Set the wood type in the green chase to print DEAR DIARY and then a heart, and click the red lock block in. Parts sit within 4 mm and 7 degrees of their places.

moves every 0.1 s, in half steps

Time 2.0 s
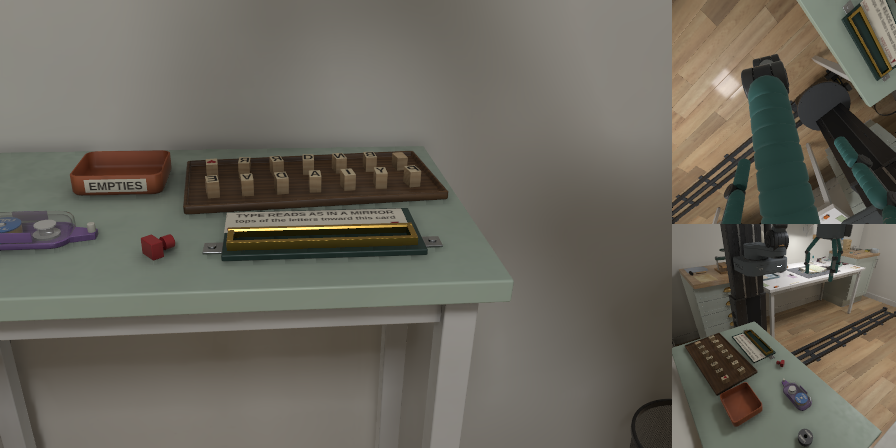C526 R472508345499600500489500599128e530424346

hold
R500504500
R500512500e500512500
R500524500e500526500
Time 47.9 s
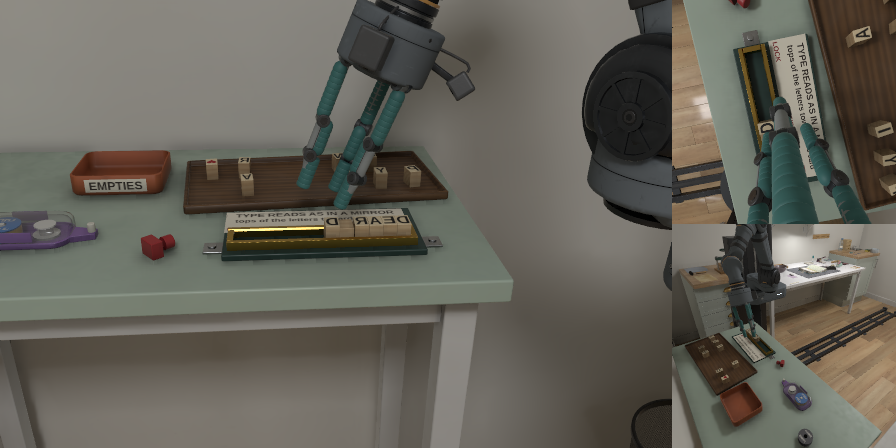C526 R501570422463593496443480580041e550464384

R513496602500492500500
R515500603500490500500
R515502601500490502500
R513502594500492502500
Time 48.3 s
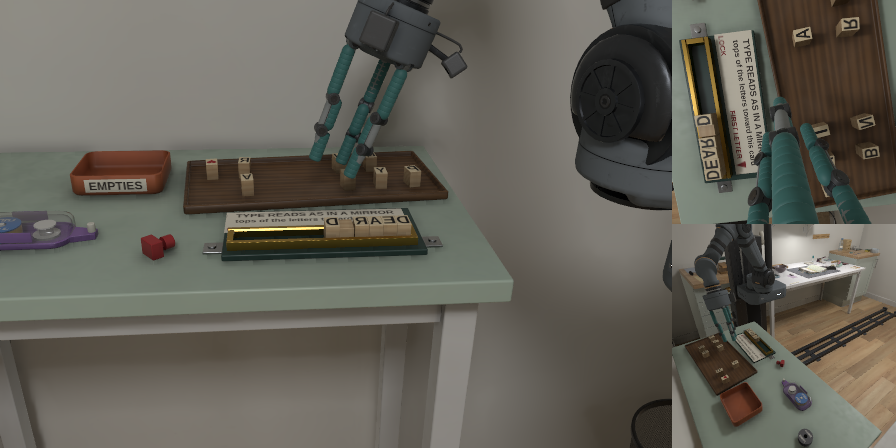C526 R504570445464593493437481576041e549468402

R511502578500494502500
R506512550
R504520526
R500514508
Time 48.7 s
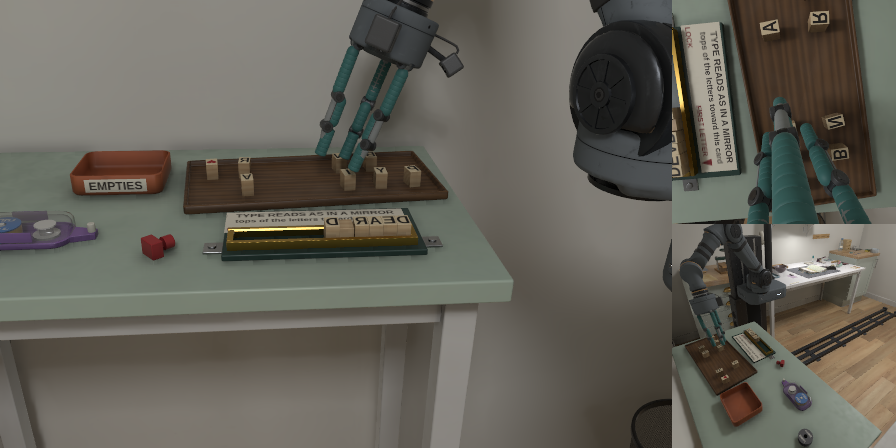C526 R505573455463593492436481574041e549473414

hold
hold
R500506500
R500514500500498500500
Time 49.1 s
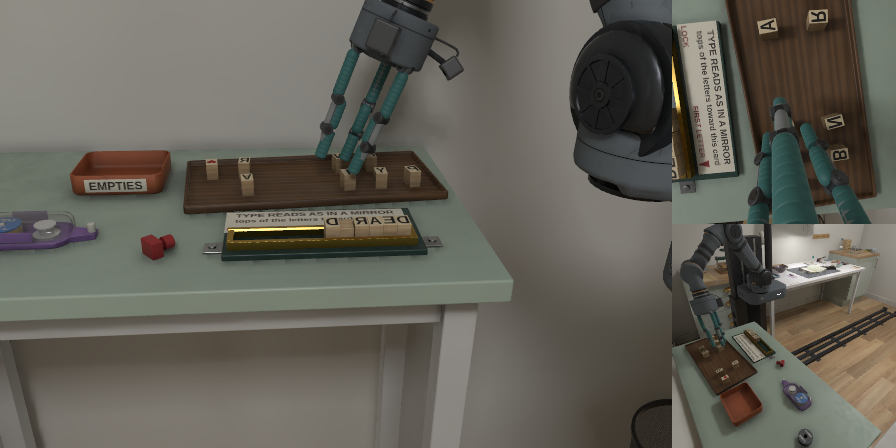C526 R505574455463593493436480574041e549473414

R502518500
R502518500
R501514498502500500500
R500508498502500500485
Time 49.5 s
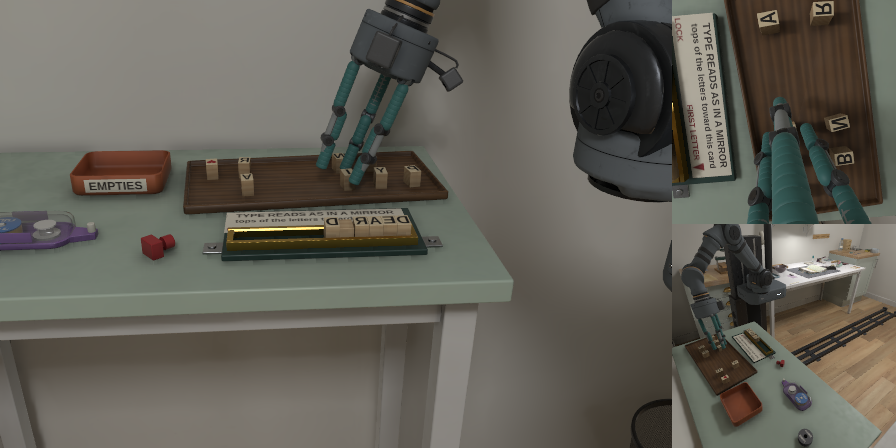C526 R505578454463593493435480573041e549474415

R500504500
R500504500
R500502500
hold
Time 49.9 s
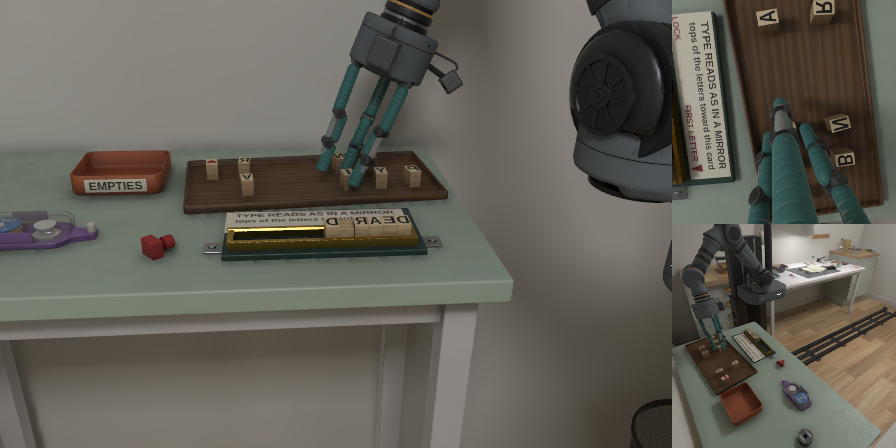C526 R505578455463593493435480573036e548475415

hold
hold
hold
hold
R500480500500500500496
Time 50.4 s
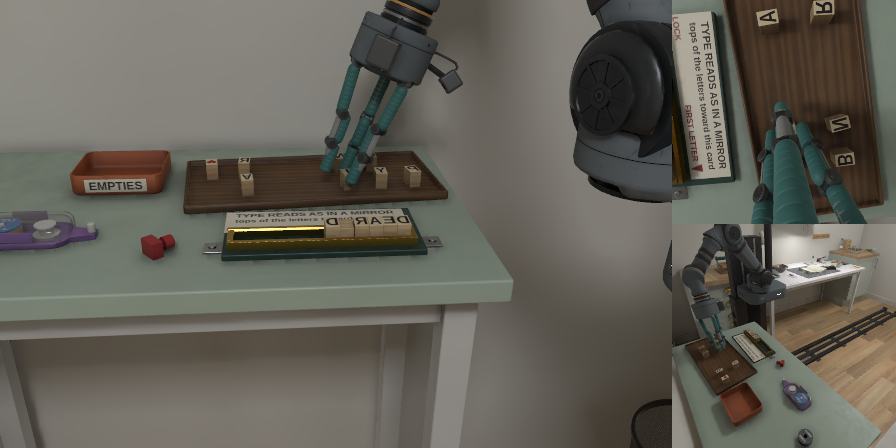C526 R505578455463593493435480573029e548475415

R499460496
R493452471500502498500
R484456442500506498500
R476474413500508500500
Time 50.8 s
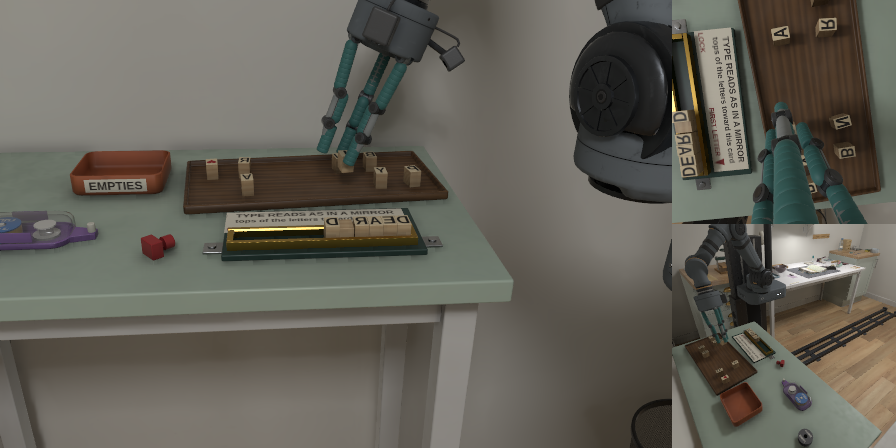C526 R504570451464593494436480574029e549469406

R472492396498510500500
R470500390498510499500
R470502390498510499500
R473506402498510500500
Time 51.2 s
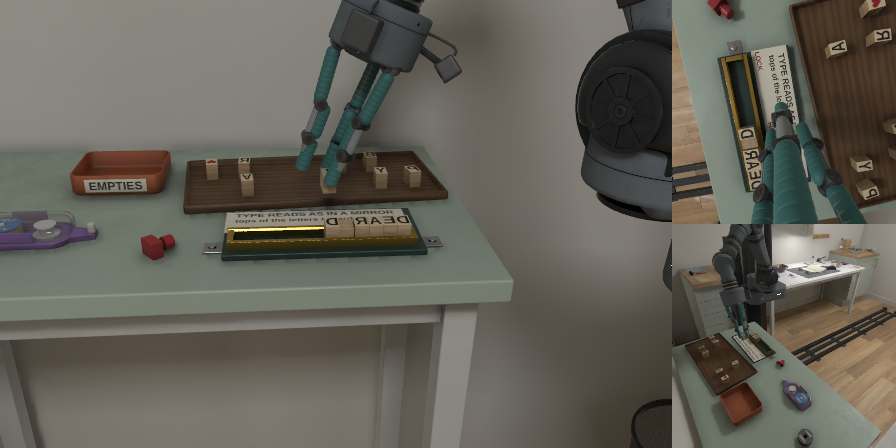C526 R497568425463593496443480580029e549464387

R477512417500508500500
R485522450
R495530479
R499522496
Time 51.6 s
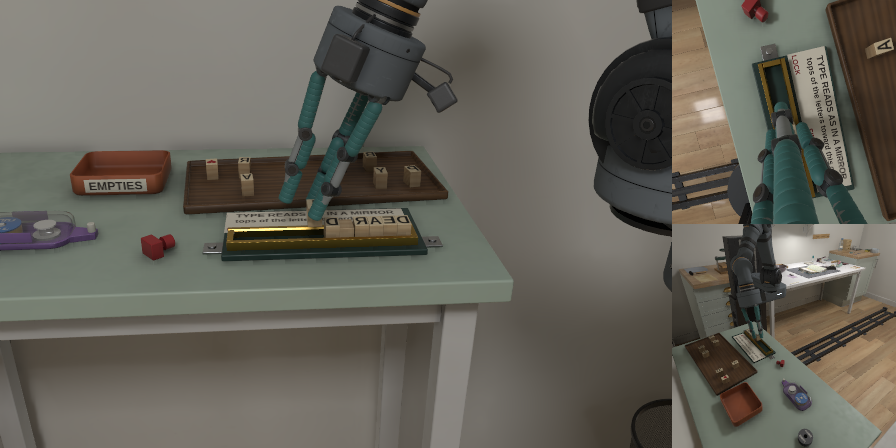C526 R494571413463593498446480582029e547464379

R500506500
R500498500500500500500
hold
R500502502
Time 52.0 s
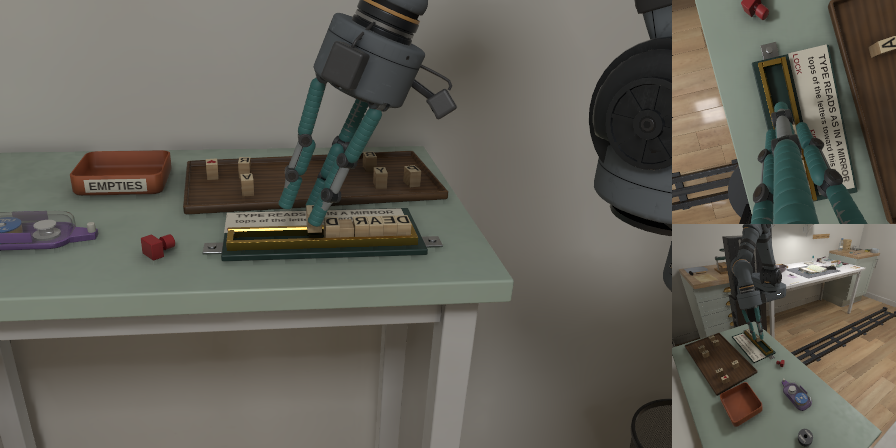C526 R494573412463593498446480582029e547464380

R502506501
R504510501
R504512501500502500500
R502514500
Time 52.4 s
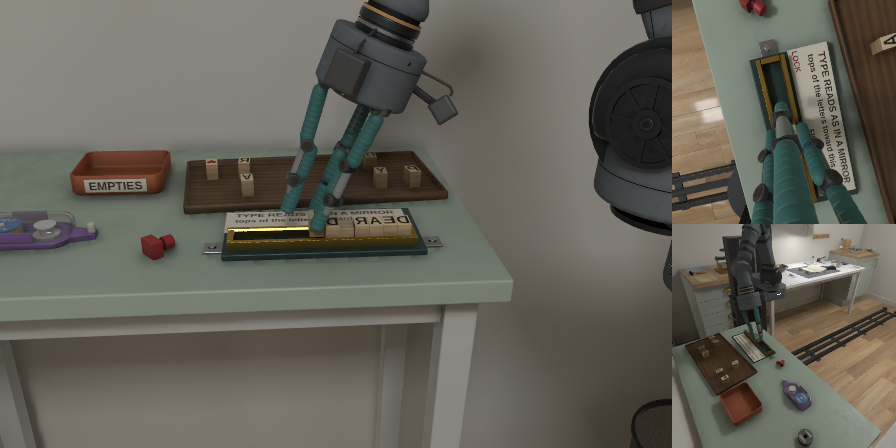C526 R495575413463593498446481582029e547465381

R502512500
R504508501
hold
R500502500
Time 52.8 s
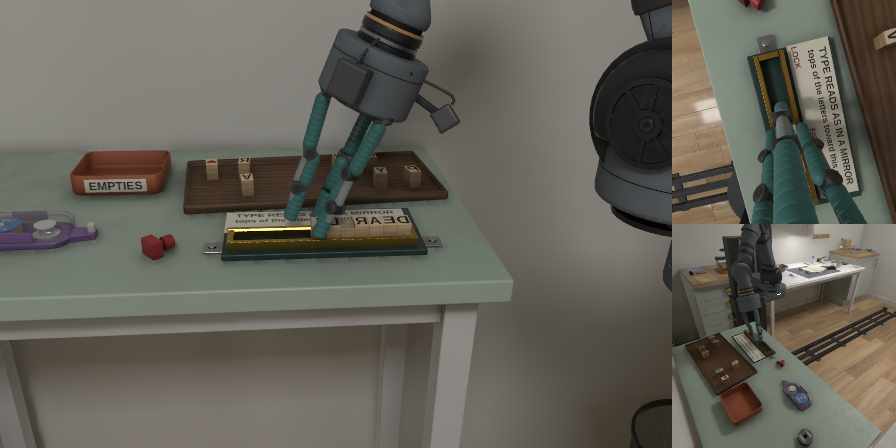C526 R495577413463593498447480582029e546465382

hold
hold
R500500500500500500512
hold
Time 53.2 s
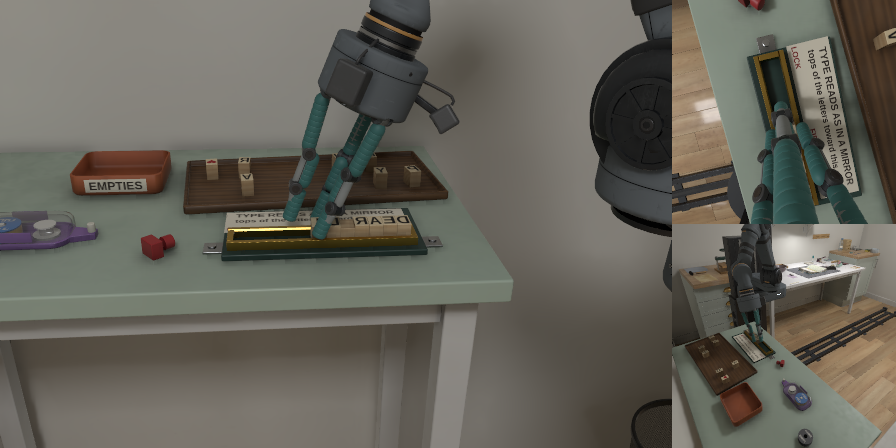C526 R495577413463593498447481582032e546465382

hold
hold
hold
hold
R500482500
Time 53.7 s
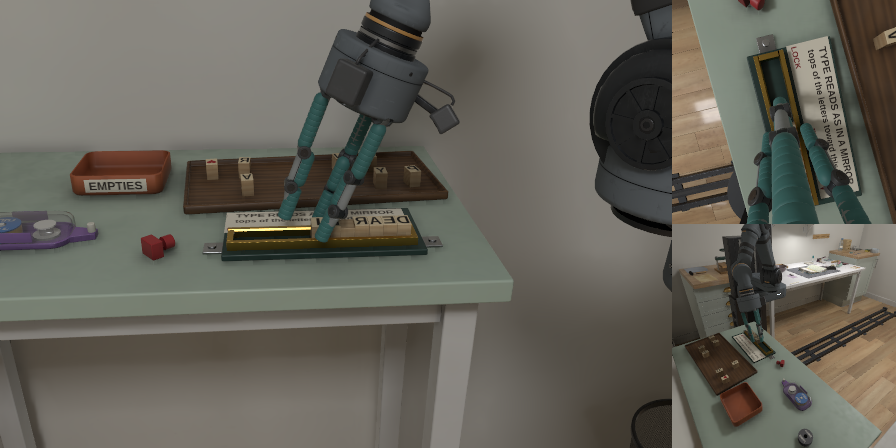C526 R495577413463593498447481582041e546465382

R497466505
R483466529500498500500
R463476557498494500500
R448490579498494500500
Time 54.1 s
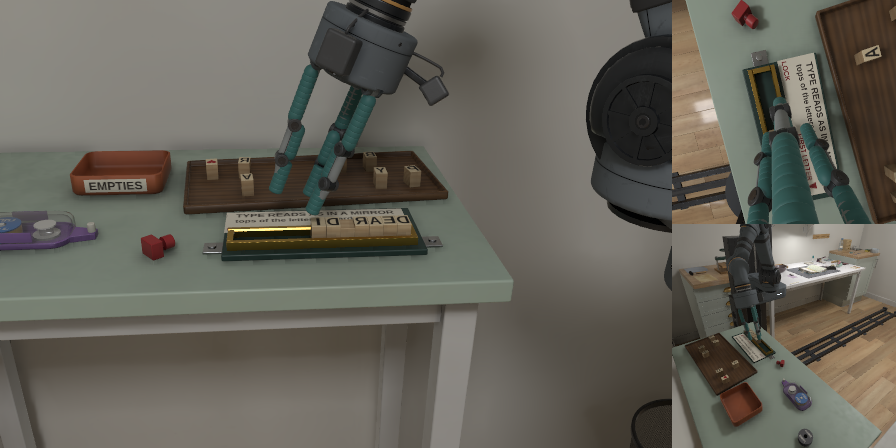C526 R491570419463593497445481581041e546465384

R442498589500494500500
R440500589502494501500
R442500589500494502500
R446500581500494502500
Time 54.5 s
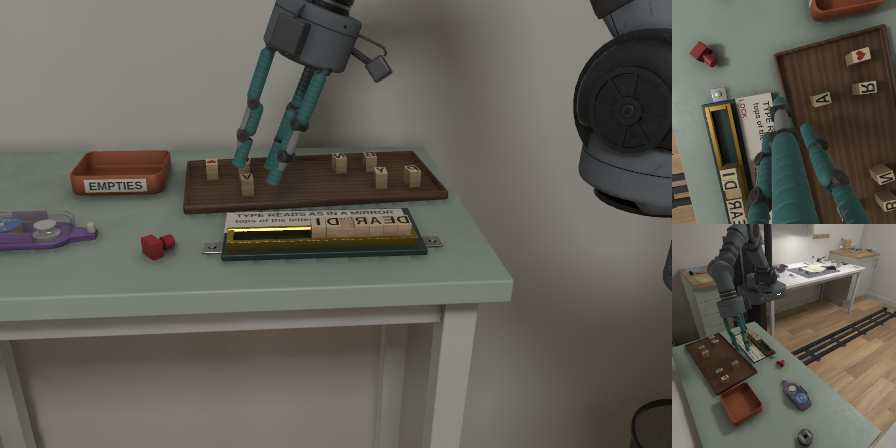C526 R478570438464593495441482579041e537473401

R453502569
R468512545503498503500
R483518523503498503500
R492512508
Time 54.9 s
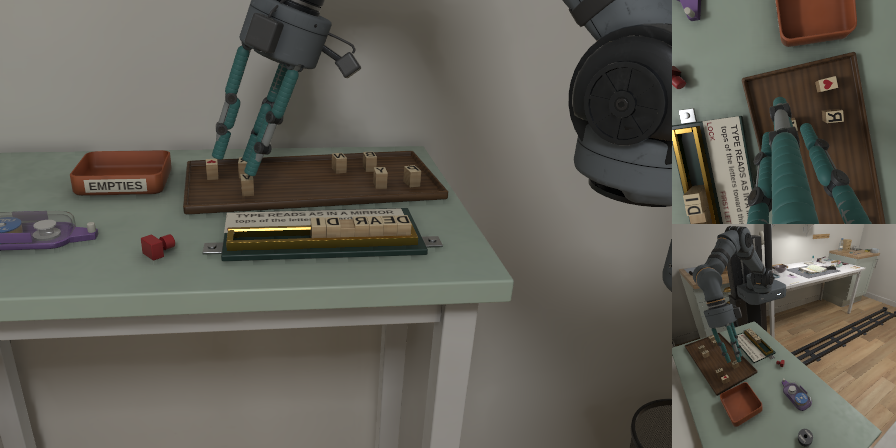C526 R471572449464593494439481577041e532480411

R499504502500500502500
hold
hold
R500508500
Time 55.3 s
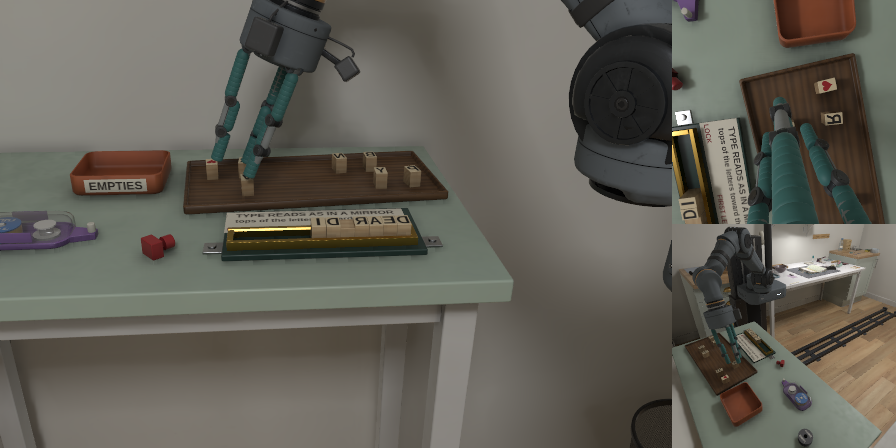C526 R471573449463593494439480577041e532480411

R500516500
R498520500
R498518500
R500512500
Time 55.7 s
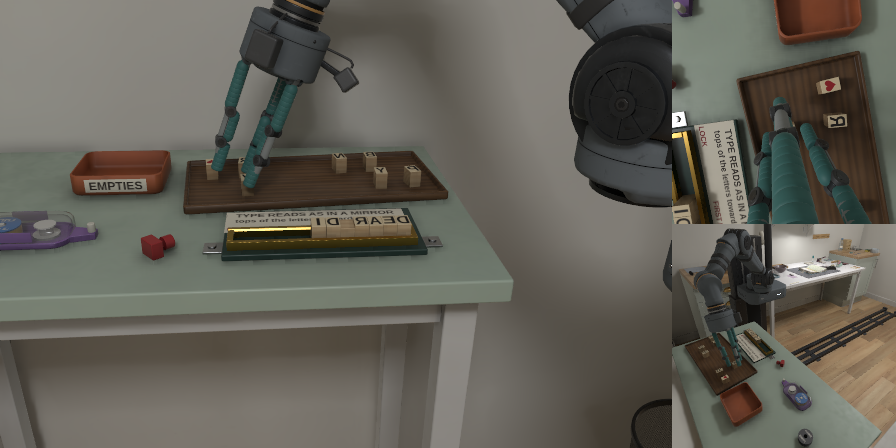C526 R471577449463593494439481577041e531482412

R500508500500500500485
R500506500
hold
hold
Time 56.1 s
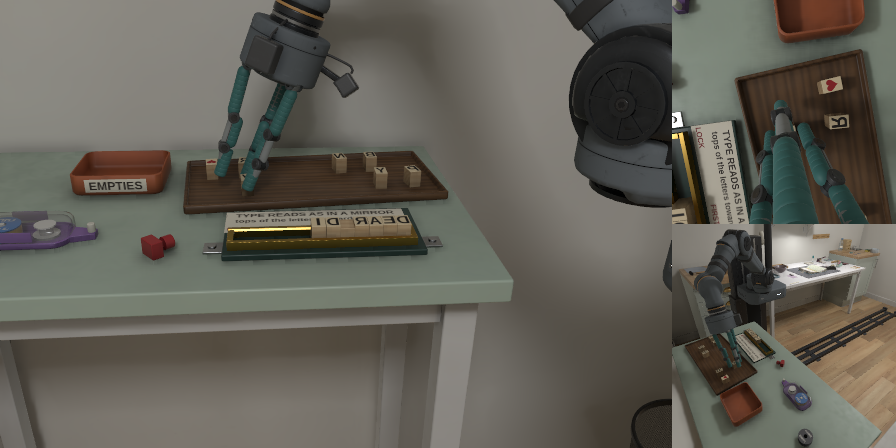C526 R471578449463593494439480577033e530482412

hold
hold
R500500500500500500496
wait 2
R500482500
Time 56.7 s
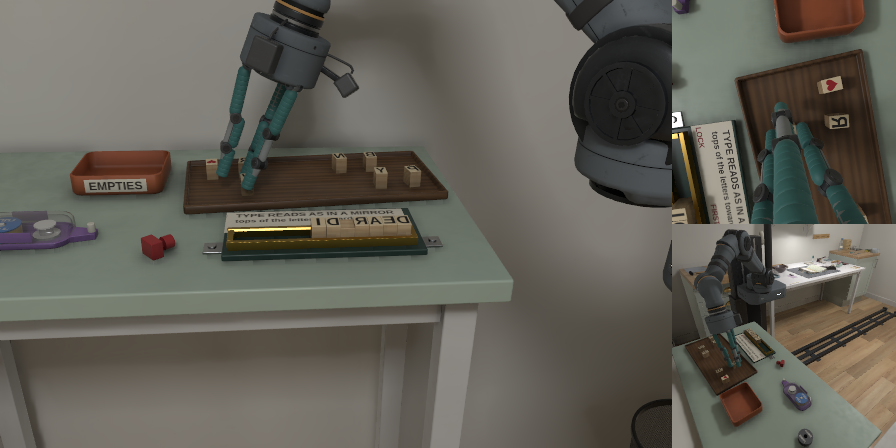C526 R471578449463593494439481577029e530482412

R501462498498504500500
R506452490492522494500
R512454481484544485500
R516474471480564478500
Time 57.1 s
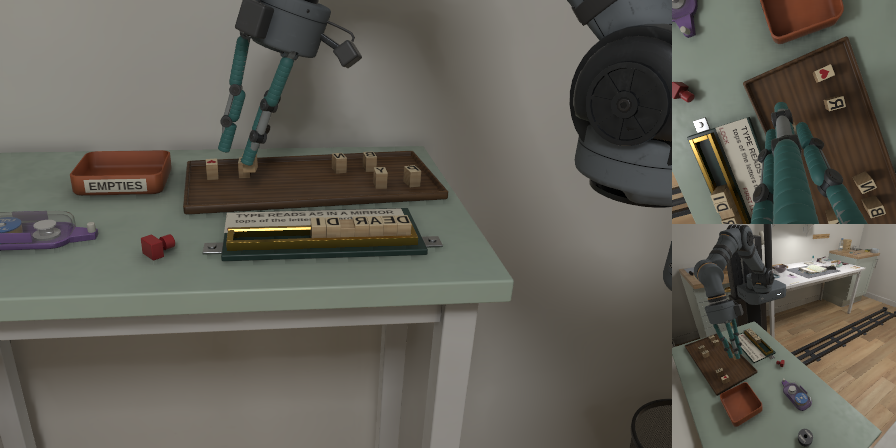C526 R472569447466594495453488587029e532478409

R518492467479578474500
R520500466481586474500
R522502464484588475500
R522502464488588476500
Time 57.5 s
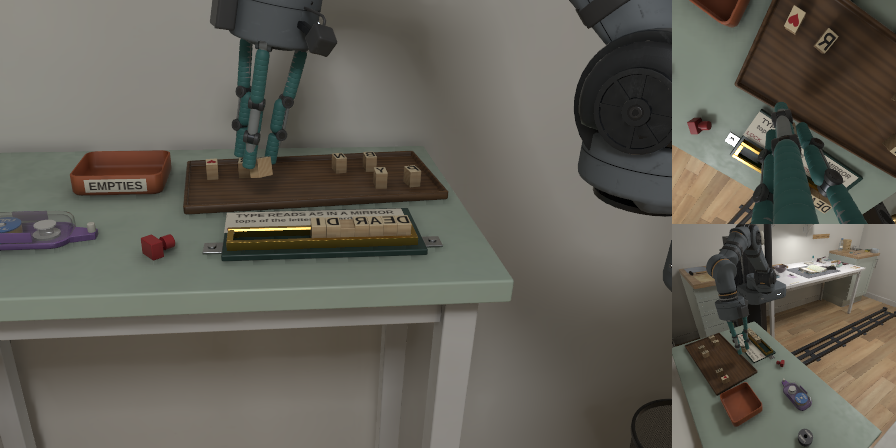C526 R476568439481598497512505599029e529477401

R522502464490590476500
R522502464494590477500
R522500466496590476500
R522500466501590477500
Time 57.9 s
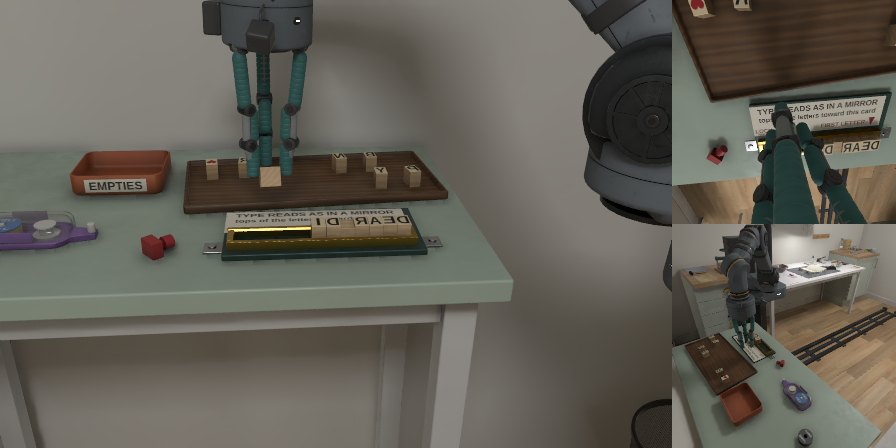C526 R482568431499600499578501562029e526478395

R520500466505590478500
R520500464509590477500e478516468
R522500464513590478500e478518468
R522500464517588479500
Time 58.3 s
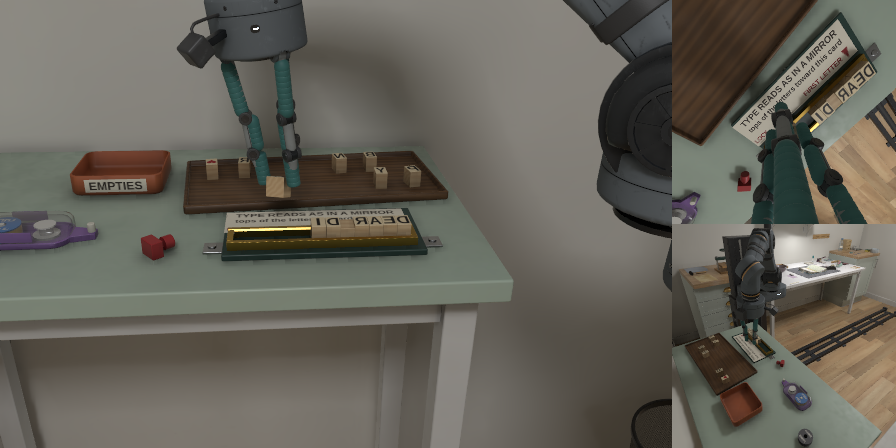C526 R487568423515599502599485499029e522481388

R522500464519588479500
R520500466522588480500
R520502466524586482500
R518504467527576483500
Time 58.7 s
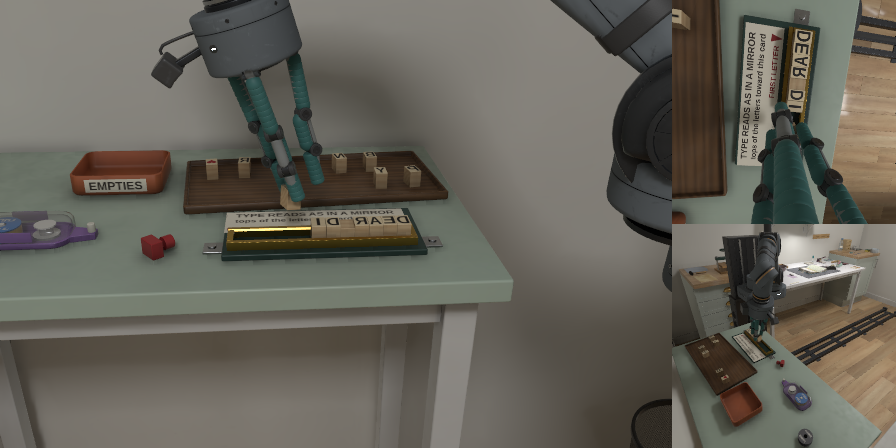C526 R492568416530595504574479437029e518484383

R516512473525564485500
R510524483516540490500
R504530493505518497500
R502520500
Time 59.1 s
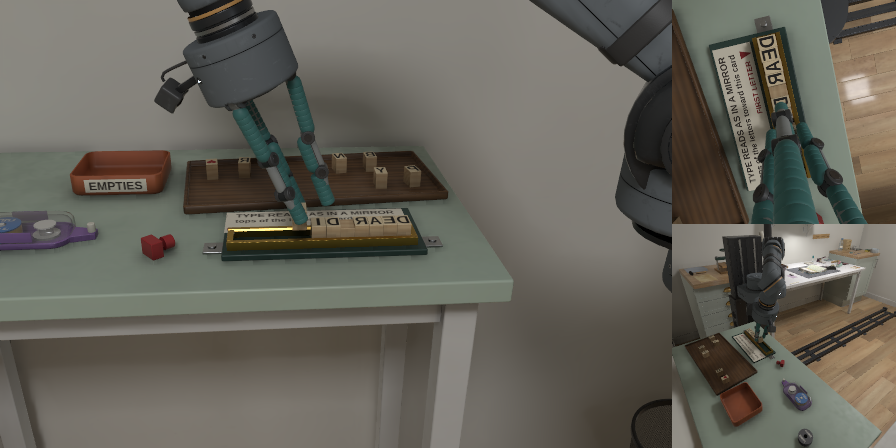C526 R493573412537593504554482418029e515488380

R500506500500500500500
hold
hold
R502504501500498500500
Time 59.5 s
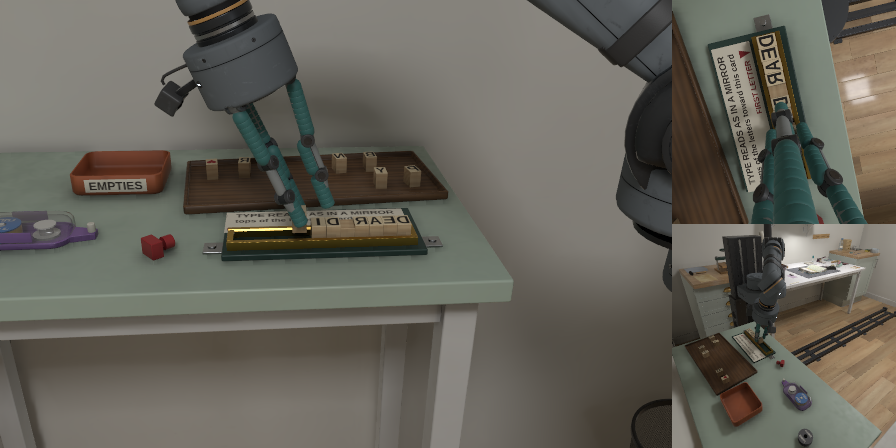C526 R493573412537593504555482418029e515488380

R504510501499496502500
R504514499
R502512500
R502512501
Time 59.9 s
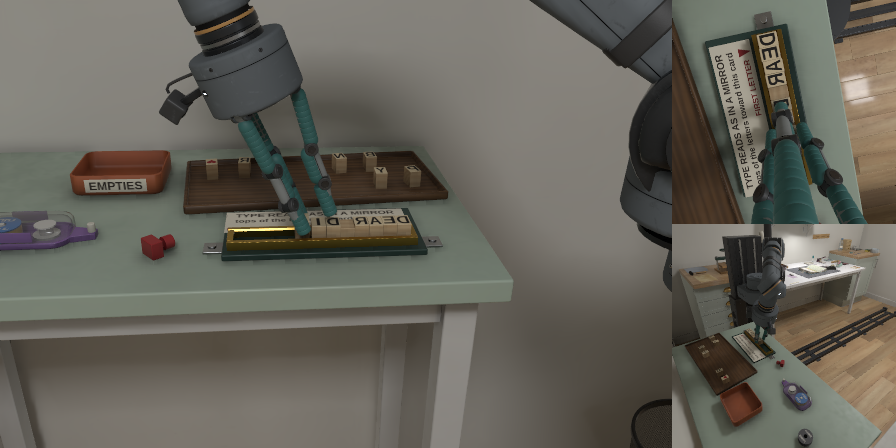C526 R494576412536593504556482419029e515488380

R504510501
hold
hold
hold
R500500500500500500512
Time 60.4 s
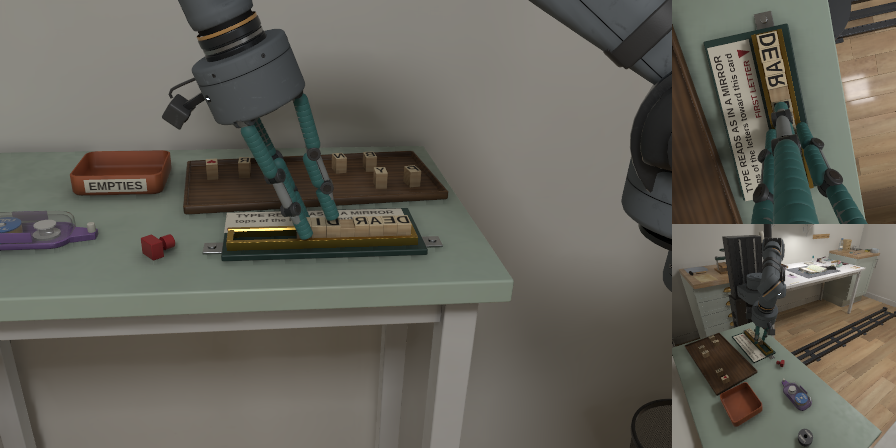C526 R495577413536593504556482419029e515489380

hold
hold
hold
hold
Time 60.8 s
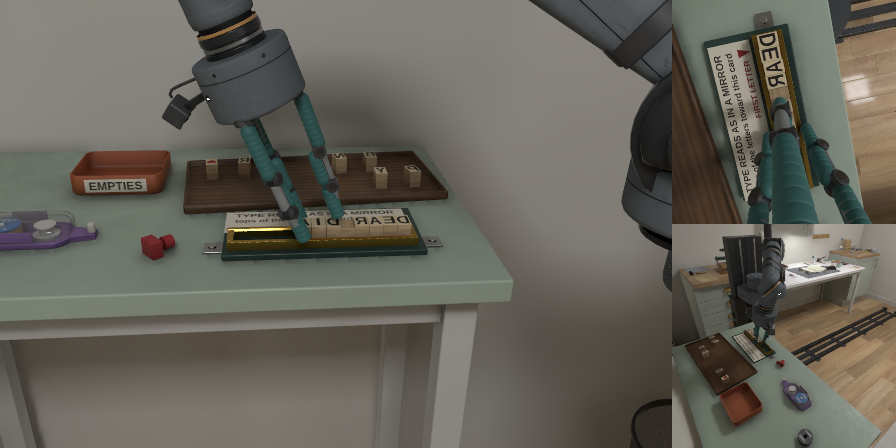C526 R495577413536593504556482419041e515489380

hold
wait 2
R498480500
R497462505498494500500
R491466521487468507500
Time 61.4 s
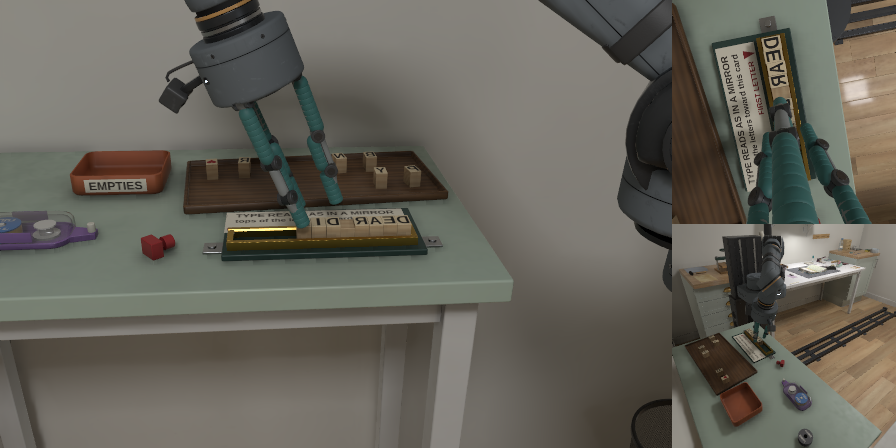C526 R494572413535594505560481422041e516487380

R483480537479442514500
R477492549475424516500
R474500554474414519500
R474502554478410520500
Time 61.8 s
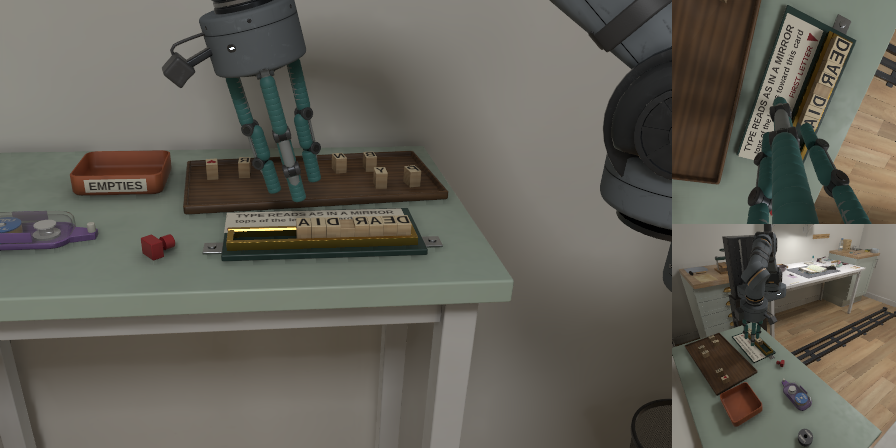C526 R489570424521598503594481473041e519484387

R473500556483410521500
R472500554485408522500
R473500556489408521500
R475500556493408522500
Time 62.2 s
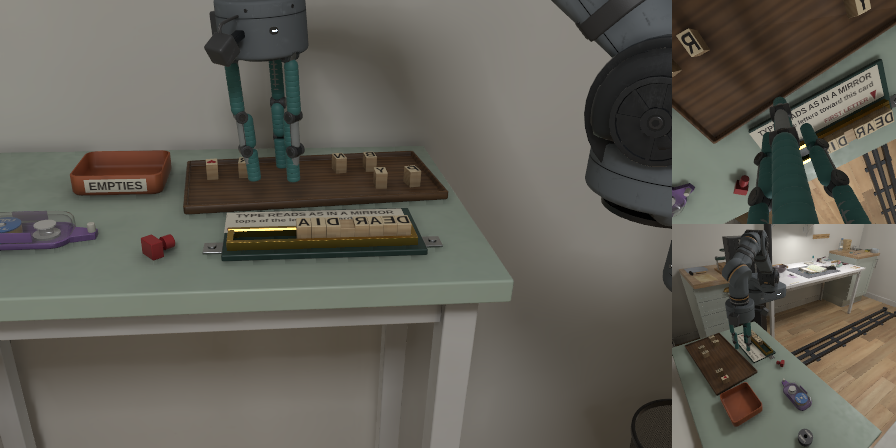C526 R483570436504600502591496542041e522482396

R472500554498408523500e515504535
R472500554501408522500e515504535
R472500552505408521500
R475500556510410522500
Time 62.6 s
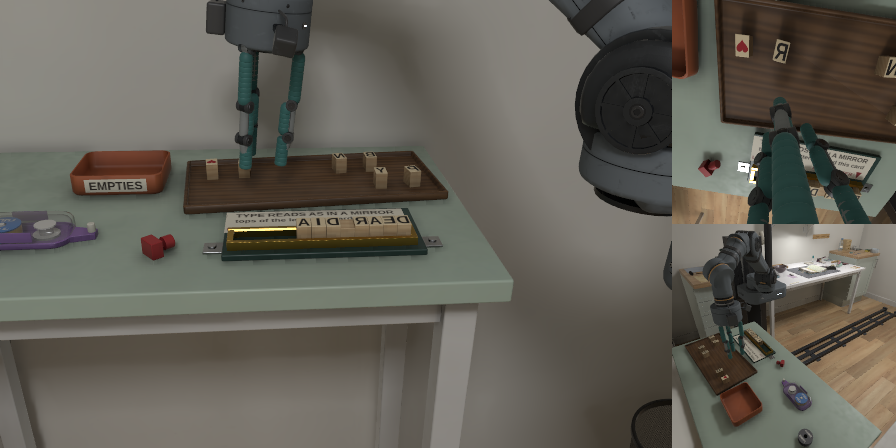C526 R477570448487599501542505590041e525483405

R475500556512410524500
R474500554516410525500
R472500554520410524500
R475500549522418523500
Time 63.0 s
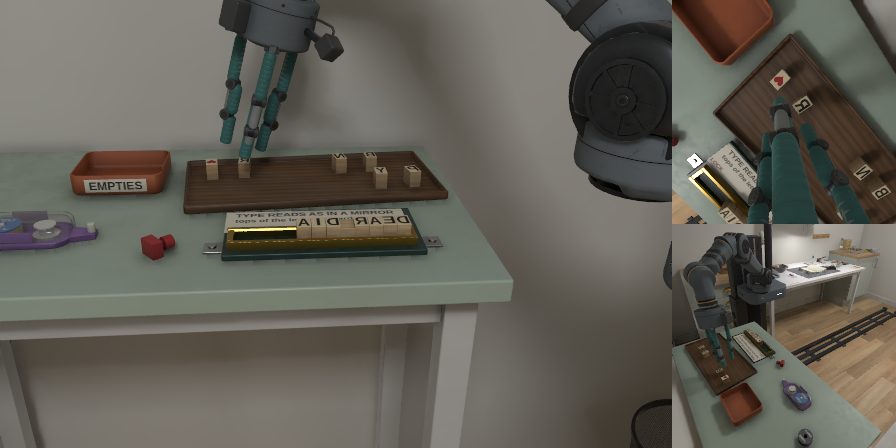C526 R471570460471596499477494597041e528485415

R480500542521432519500
R485510531518454514500
R491520515510474508500
R497516505505488505500
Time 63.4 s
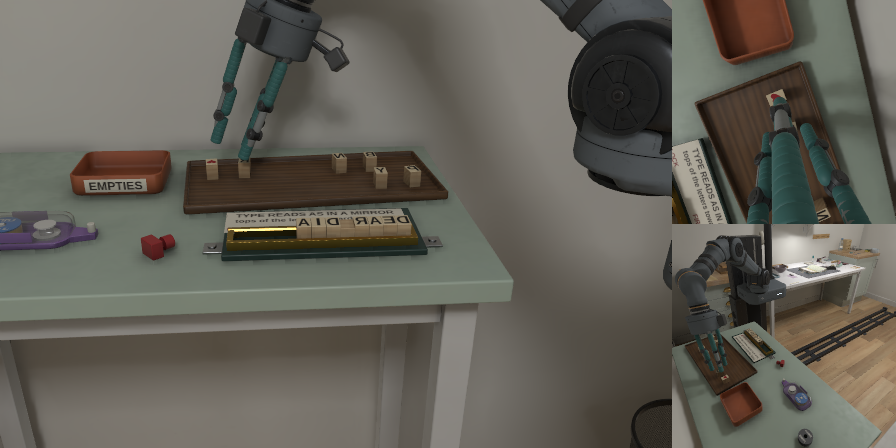C526 R468573465463593499449481584041e530487421

hold
hold
hold
R498508500
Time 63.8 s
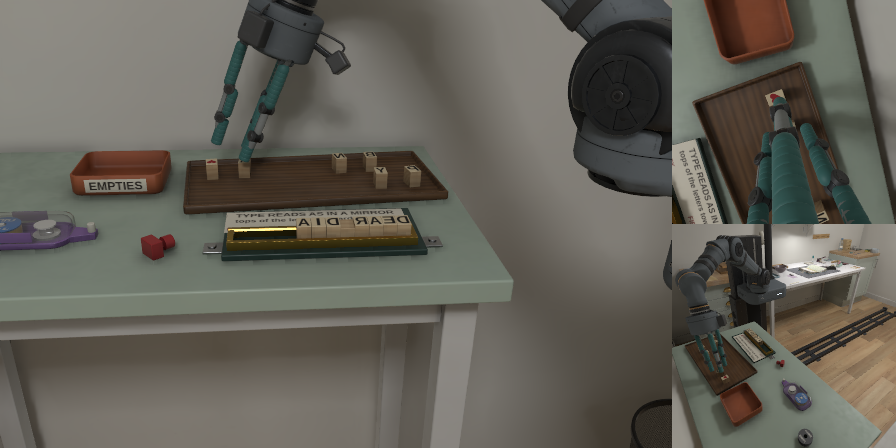C526 R468573465462593499449480584041e530487421

R498514500
R500518500
R500518500
R500512500
